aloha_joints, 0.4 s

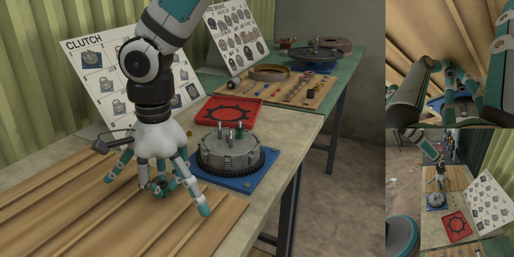R joints -15 54 87 0 39 105, 636 152 30, 0 0 -100, 0 -100 0, 14, tips 0 -15 146, 107 -35 134, 9 12 146, -9 12 146, -110 -36 132. Torso joints 733. Camera 331 532 398, 46 -76 -45, -87 -49 -6
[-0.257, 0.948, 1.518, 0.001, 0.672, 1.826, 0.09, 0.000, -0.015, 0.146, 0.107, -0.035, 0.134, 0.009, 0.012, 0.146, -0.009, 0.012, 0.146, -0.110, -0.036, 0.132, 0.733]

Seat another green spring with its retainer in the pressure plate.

[-0.226, 0.850, 1.584, 0.000, 0.704, 1.758, 0.00, 0.000, -0.007, 0.143, 0.101, -0.033, 0.139, 0.005, 0.007, 0.143, -0.005, 0.007, 0.144, -0.100, -0.033, 0.139, 0.733]
